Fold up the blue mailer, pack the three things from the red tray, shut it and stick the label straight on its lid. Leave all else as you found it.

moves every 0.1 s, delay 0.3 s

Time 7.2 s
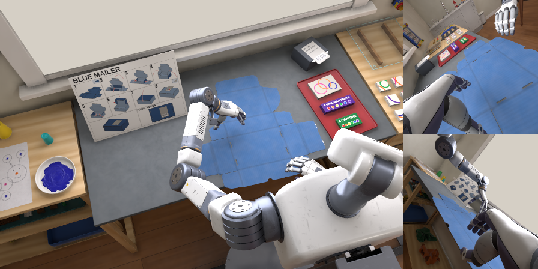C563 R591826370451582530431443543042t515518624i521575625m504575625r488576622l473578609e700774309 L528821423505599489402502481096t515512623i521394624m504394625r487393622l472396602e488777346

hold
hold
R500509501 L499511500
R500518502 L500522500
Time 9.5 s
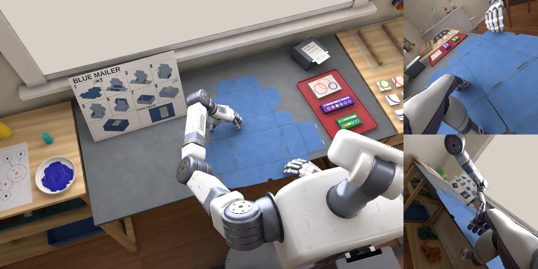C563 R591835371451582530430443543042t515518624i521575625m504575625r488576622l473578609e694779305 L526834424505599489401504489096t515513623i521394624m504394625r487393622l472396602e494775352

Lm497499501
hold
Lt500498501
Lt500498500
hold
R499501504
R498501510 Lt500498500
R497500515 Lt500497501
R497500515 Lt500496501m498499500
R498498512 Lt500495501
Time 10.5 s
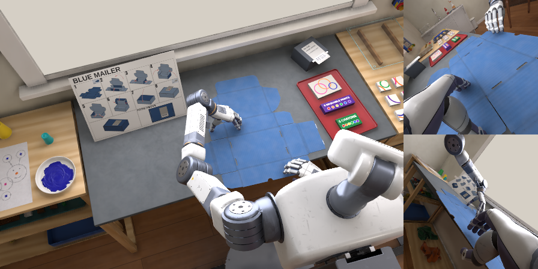C563 R590835371451582530430443543042t515518624i521575625m504575625r488576622l473578609e694779305 L526834424505599489401504490096t515512622i521394624m504394626r487393622l472396602e494775352

R499495506
R499491503 Lt500496501
R499489502t499501500
R498485503t499502500
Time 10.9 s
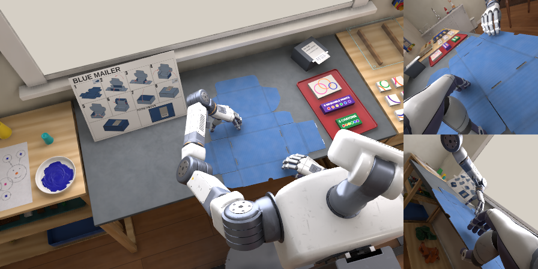C563 R589834376451582530430443543043t516517624i521575625m504575625r488576622l473578609e695780312 L526834424505599489401504489096t515510623i521394624m504393625r487393622l472396602e494775352

R499479504499499499500
R497471505499498498500e521474551
R495463509499497497500e520468563 Lm499501501
R493457514498497497500t500503500
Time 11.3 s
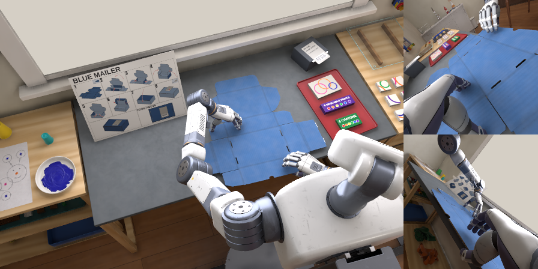C563 R589829377451582530430443543043t515517624i521575625m504575625r488576622l473578609e698777316 L526834424505599489401504489096t515510623i521394624m503393625r487393622l472396602e494775352

R491453519498497497500
R490452525498498497500 Lm499501501
R488452531498498497500e496474547
R486454537498497496500t499504500e492476546
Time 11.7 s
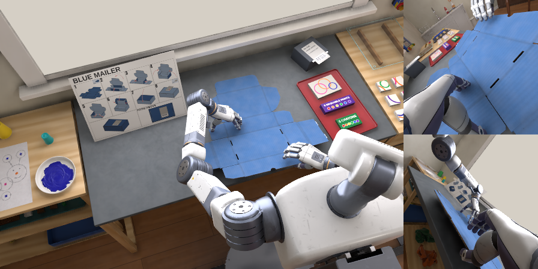C563 R587814380453584526427446541043t515517624i521575625m504575625r488576622l473578609e705766339 L526833425505599489401504489096t515510623i521394624m503393625r487393622l472396602e494775352

R484458542498497496500e487476546 Lm500501501
R483462546498497497500e484474546
R483468550498497497500
R483473552498497497500
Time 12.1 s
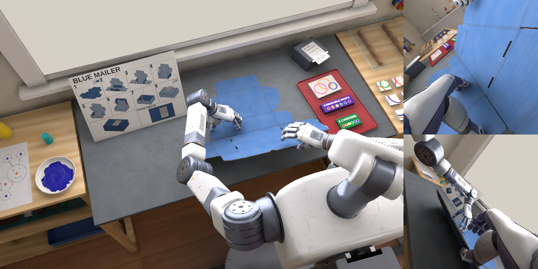C563 R583795392457587523423451540042t515518624i521575625m504575625r488576622l473578609e704755359 L526833425505599490401504489096t515510623i521394624m503393625r487393622l472396602e494775352

R483479551499498497500
R483485547499498498500
R485491544499499498500 Lm500502501
R488495539499500498500
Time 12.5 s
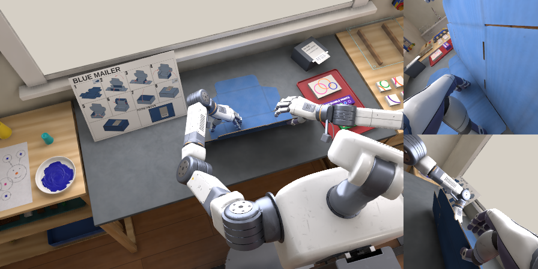C563 R576783412460590519419456538041t515519625i521575625m504575625r488576622l473578609e697744376 L526834425505599489401504489096t516510623i521394624m504393625r487393622l472396602e494775352

R491499532499500498500
R495501521 Lt499498500
R499501507t500501500
R503501490 Lm499502501
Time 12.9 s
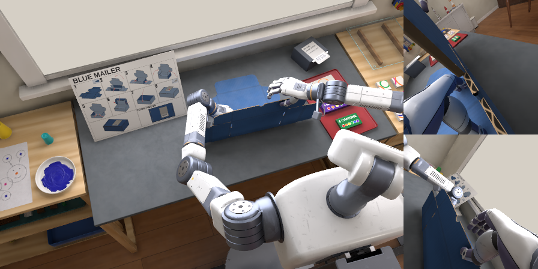C563 R571780428463591517417459538041t515519625i521575625m504575625r488576622l473578609e688738387 L526834425505599489401504489096t516510623i521394624m504393625r487393622l472396602e494775352

R507502472501500502500 Lt499497501
R511505459501500503500
R513509451501500503500t499500499
R513514450501500503500
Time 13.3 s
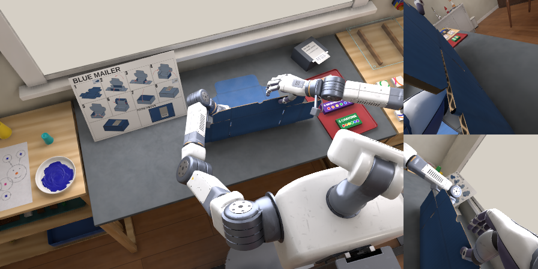C563 R571780428463592517417460538040t515520625i521575625m504575625r488576622l473578609e686737389 L526834425505599489401504489096t516510623i521394624m504393625r487393622l472396602e494775352

R512520451501500503500 Lm500503501
R511525454501500503500t499499500
R510529458501500503500 Lt499498500
R509530464501500503500
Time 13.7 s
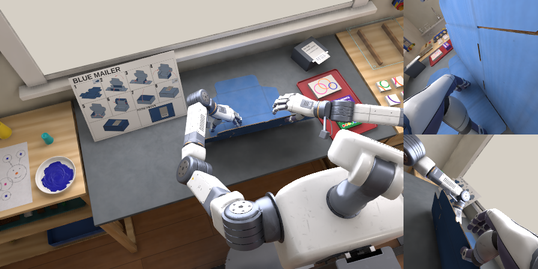C563 R576784409459589519419455537040t515520624i521575625m504575625r488576622l473578609e695744378 L526833425505599489401504489096t516510623i521394624m504393625r487393622l472396602e494775352

R508529470501500503500t500499500 Lt498498500
R506523479
R503513490e503504490
R500505498e500500499
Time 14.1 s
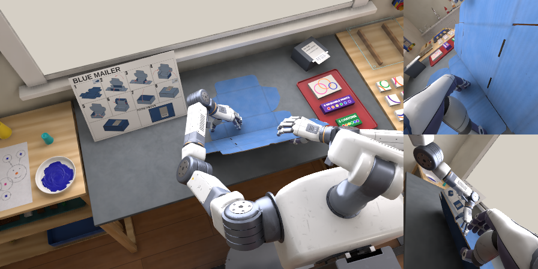C563 R580794392456587521421451537042t514519624i521575625m504575625r488576622l473578609e701753365 L526833425505599489401504489096t516510623i521394624m504393625r487393622l472396602e494775352

Re500499502
hold
hold
Lm499503501
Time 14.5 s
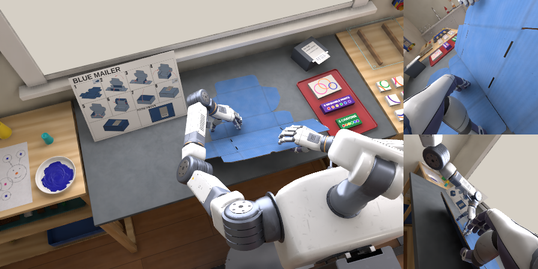C563 R581799388455587521421450536042t514518624i521575625m504575625r488576622l473578609e703757359 L526833425505599489401504489096t515510623i521394624m504394625r487393622l472396602e494775352

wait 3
L500505499
L500496498
L501485497499499501500
Rt500501500 L504473495500498501500t501501501m500501500
L508466490502497501500t501503500m501498499
L515470483504495503500t501504500
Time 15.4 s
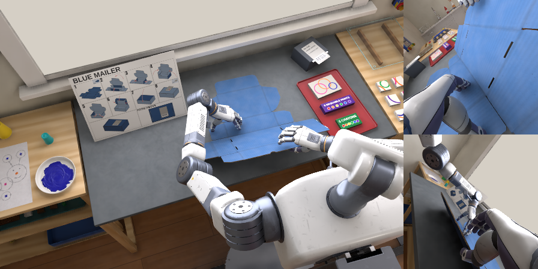C563 R581799388455587521421450536042t515518624i521575625m504575625r488576622l473578609e703757359 L526833424505599489401503489096t514509623i521394624m503395626r487393622l472396602e494775351

L521479476506493504500
L523489473506492503500m500499500
L522496474506493502500
L515505478
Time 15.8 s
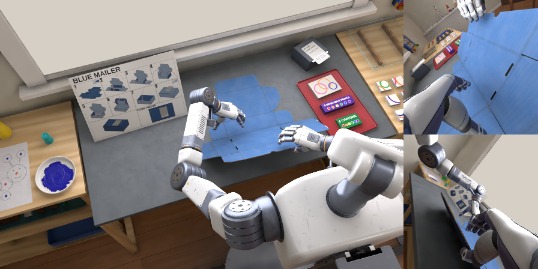C563 R581799388455587521421450536042t515518624i521575625m504575625r488576622l473578609e703757359 L529821421503600492401501485096t515511623i521394624m504395625r487393622l472396602e488778345

R500501500 L509512483
R502507497500500499500 L504514487500500500500
R505514493499499498500 L503512489
R505518490499499497500 L502512489
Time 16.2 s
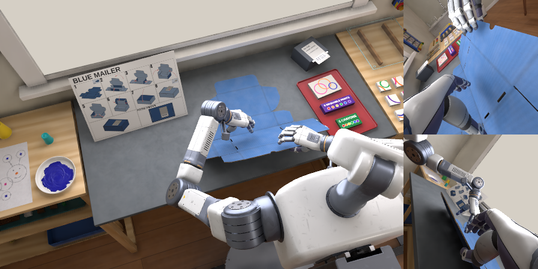C563 R581799388455587521421450536042t515518624i521575625m504575625r488576622l473578609e703757359 L537819411499600500403499476096t515513623i521394624m504394625r487393622l472396602e485784334

R503519490499499497500 L502513490
R501519493499499498500 L502515491
R500520497499498498500 L502518492
R499520502499498498500 L502520493
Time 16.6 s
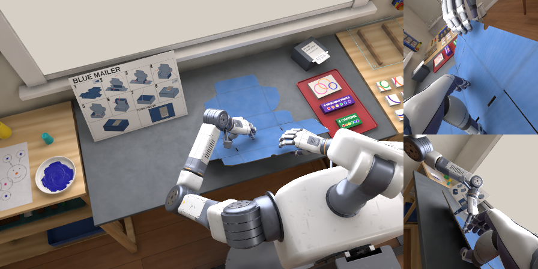C563 R582804386457588520420452536042t515518624i521575625m504575625r488576622l473578609e703757358 L539824406499600500403499476096t515512623i521394624m504394625r487393622l472396602e485786329

R498520505499498497500t499504500 L502522493i503502501
R496517509499498497500 L501521494i504502501
R494513514499498497500t498507500 L500520496i504502501
R493506520499498498500t498508500 L500516498i503502501m502500501
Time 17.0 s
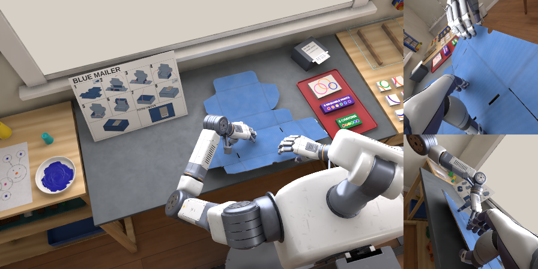C563 R583812383459590518418455535046t516514624i521575625m504575625r488576622l473578609e702760357 L540829403501600501403501475096t515513623i518393623m504394625r487393622l472396602e485788325

R492501525499498498500t498508500 L500512498t500499500
R491500528499497497500t497509500
R491502529499497497500t497510499 Lt499499500i499500500m503501502
R492505528499498497500t497510499 Li498499500m504503502
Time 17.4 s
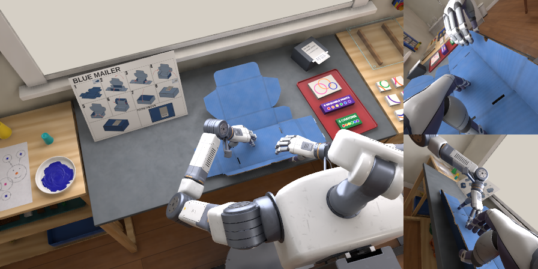C563 R581818387462591515415459534046t516514625i521575625m504575625r488576622l473578609e699761361 L540833402501600502403502475096t516513623i522394624m502393624r487393622l472396602e486789324

R493509525499498497500t497509499
R495509519 Lm505504502
R497507512
R500500502501501502500t496505499 Lm505505502
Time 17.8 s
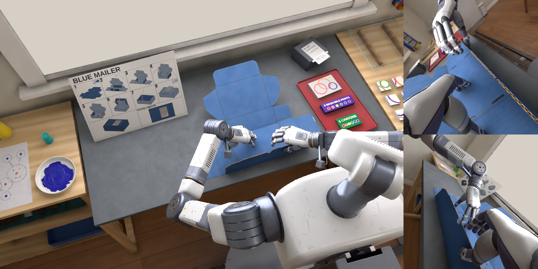C563 R579819397465593512413463532042t516518625i521575625m504575625r488576622l473578609e694757372 L540834402501600502403501475096t515512623i522395625m502391625r487393622l472396602e486789324

R502492493502503504500
R505488485t496503499
R506488480t497502499 Lm503506501
R506491478t498500499 Lt500499500
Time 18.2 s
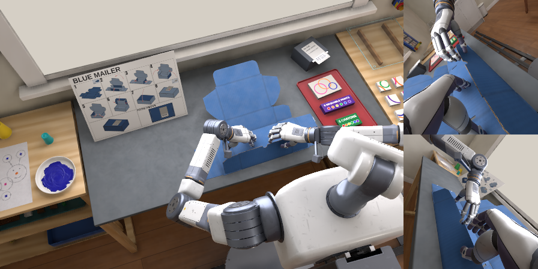C563 R577821401466593512412464531039t516522625i521575625m504575625r488576622l473578609e691757375 L540834402501600502403502475096t515512623i521396625m504392625r487393622l472396602e486789323

R505494477t499499499e510499487
R505496478t500498500e509499488 Lt500498500m503506502
R505495480e508499489 Lm502507502
R506484486500503499500t501498500e509495491 Lt501498500
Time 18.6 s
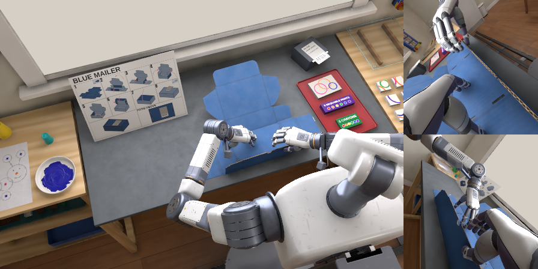C563 R580817394464592514414461533037t513523624i521575625m504575625r488576622l473578609e696759368 L540834402501600502403502475096t515512623i521396625m505392625r487393622l472396602e486789323

R506472493499505499500t502498500 Lt501498500
R505477497499504499500 Lm502507502
Rt501499501 Lm502508502
R500499500
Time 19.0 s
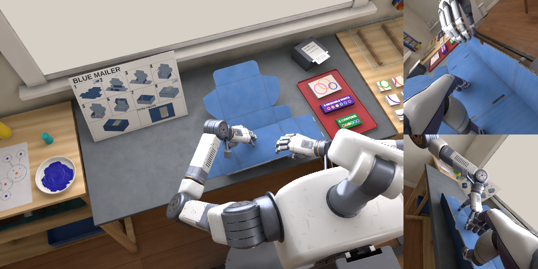C563 R582814386464592515414461534040t513521624i521575625m504575625r488576622l473578609e700758363 L540834402501600502403502475096t515510623i521396625m504392625r487393622l472396602e486789323

hold
hold
Lm502509502
hold
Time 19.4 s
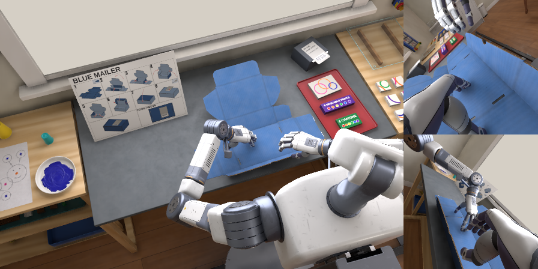C563 R583808385466593515415462537041t515519625i521575625m504575625r488576622l473578609e701755363 L540834402501600502403502475096t516509623i521396625m504392625r487393622l472396602e486789324

hold
hold
Lm502509502
hold
hold
Lm502510502
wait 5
Lm502510503
hold
Lt500501501
Lt500503500m502510502
hold
Lt500502500
hold
hold
Lm502510501
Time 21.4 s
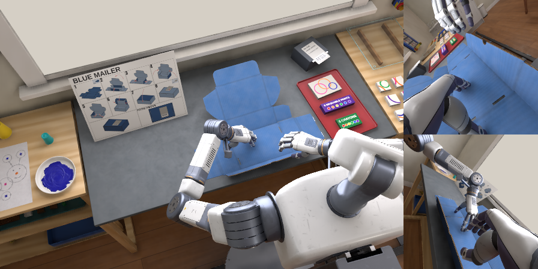C563 R583808385466593515415462537041t515519625i521575625m504575625r488576622l473578609e701755363 L540834402502600502403502475096t516511623i521396625m504394626r487393622l472396602e486789324

Rt501500500i500501500
Rt519509500i501511500m500506502r500501500
Rt543528492i502536495m500527503r499514501l498505500
Rt552549476i504552484m500552496r498534498l494517496 Lm502509502
Rt535563460i505555472m500564480r496551488l491531488 Lt499500500
